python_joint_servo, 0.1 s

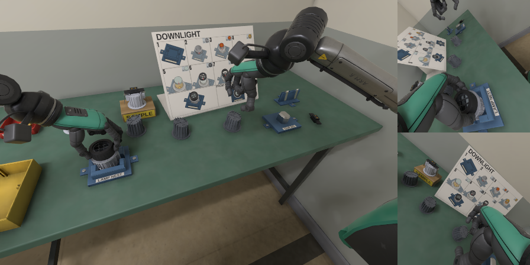R joints 53 74 -29 126 -116 82 -138, 479 -281 1021, 3 -1 -100, 100 1 3, 37, tips 15 11 112, 15 82 112, 6 44 74, -10 40 66, -21 39 59. L joints 101 47 -99 97 111 -51 -35, 513 78 922, 0 0 -100, -23 97 0, 50, tips 16 -14 124, 24 -77 125, 6 -80 125, -10 -43 56, -22 -42 51. Torso joints 229. Base. Camera 143 -31 1284, 67 -29 -69, -36 -93 5
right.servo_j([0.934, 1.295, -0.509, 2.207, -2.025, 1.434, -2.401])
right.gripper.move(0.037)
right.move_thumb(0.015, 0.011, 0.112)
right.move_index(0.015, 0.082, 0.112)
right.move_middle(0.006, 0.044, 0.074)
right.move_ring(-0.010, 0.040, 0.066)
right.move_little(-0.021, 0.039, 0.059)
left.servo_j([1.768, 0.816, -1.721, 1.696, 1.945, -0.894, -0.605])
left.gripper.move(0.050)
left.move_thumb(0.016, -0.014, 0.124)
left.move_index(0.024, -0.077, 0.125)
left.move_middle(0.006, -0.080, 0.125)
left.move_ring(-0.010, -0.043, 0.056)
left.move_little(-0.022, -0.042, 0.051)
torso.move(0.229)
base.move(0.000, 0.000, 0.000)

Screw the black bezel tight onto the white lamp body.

right.servo_j([0.935, 1.291, -0.511, 2.204, -2.028, 1.436, -2.402])
right.move_thumb(0.015, 0.012, 0.111)
right.move_index(0.015, 0.082, 0.113)
right.move_ring(-0.010, 0.040, 0.065)
left.servo_j([1.665, 0.679, -1.591, 1.435, 2.138, -1.219, -1.175])
left.gripper.move(0.035)
left.move_thumb(0.017, -0.048, 0.116)
left.move_index(0.022, -0.061, 0.122)
left.move_middle(0.006, -0.062, 0.121)
left.move_ring(-0.010, -0.044, 0.056)
